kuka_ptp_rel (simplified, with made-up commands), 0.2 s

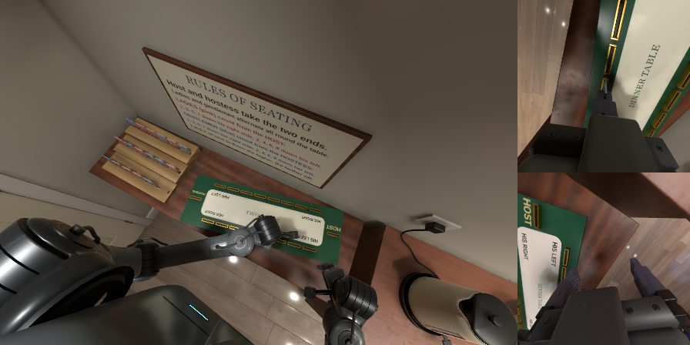R joints -28 13 -17 132 16 -102 49, 252 -204 935, 0 0 -100, -69 -73 0, 94. L joints -9 11 -45 110 14 -96 141, 272 44 869, 0 0 -100, 95 32 0, 2. Torso joints 565. Base. Camera 207 31 1673, 31 20 -93, 55 -84 0

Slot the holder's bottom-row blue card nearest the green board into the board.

L: PTP_REL {A1 -0.17, A2 -0.14, A3 0.22, A4 -0.68, A5 0.03, A6 0.71, A7 -0.27}
L: GRIP(0.0)
